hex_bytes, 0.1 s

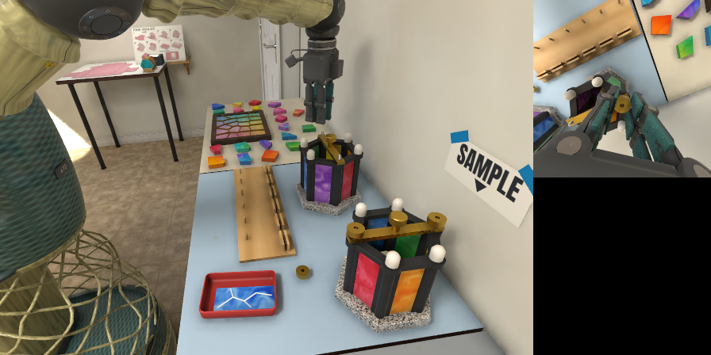R 116 271 721, -1 100 0, 56 1 83, 22. Camera 480, -3 53 85, 100 5 0

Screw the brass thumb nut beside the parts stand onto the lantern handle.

7E880B83880B7F37F0E46
